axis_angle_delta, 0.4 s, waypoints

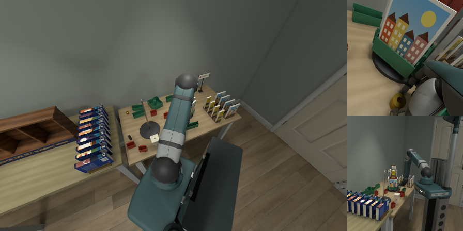R 183 -477 27, 20 -1 -98, -7 -100 0, 23, tips 15 20 124, 15 73 125, 6 43 74. Base. Head -62 50. Camera -24 105 873, 29 -57 -77, -89 -46 0

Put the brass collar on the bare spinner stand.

position: 0.1 0.0 -0.9; rotation: -0.55 -0.79 -0.26 0.1; gripper: 2.1; thumb: 0.0 0.2 0.0; index: 0.0 -0.2 0.0; middle: 0.0 0.0 0.0
base: 0.0 0.0 0.0
head: 0.1 0.0
